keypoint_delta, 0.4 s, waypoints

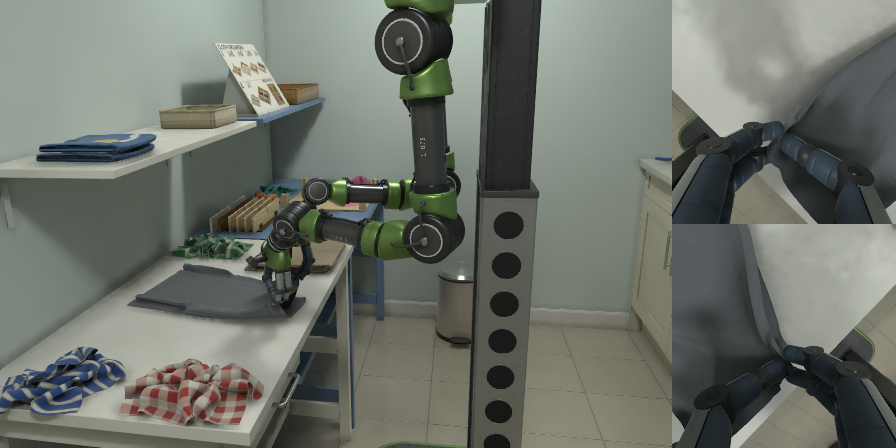R -124 578 1515, 0 100 0, 85 0 52, 0, tips 0 -5 141, 12 8 145, -12 8 144. L -170 584 1370, -8 100 2, -59 -7 80, 0, tips 0 5 141, 12 -9 145, -12 -6 144. Base. Camera 1451, -1 28 96, 100 3 0

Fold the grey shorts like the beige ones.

R502532500511500495510499496t500514492i500486493m500486493 L506542498499500499499500499t500485492i500517492m500513494 B500500500
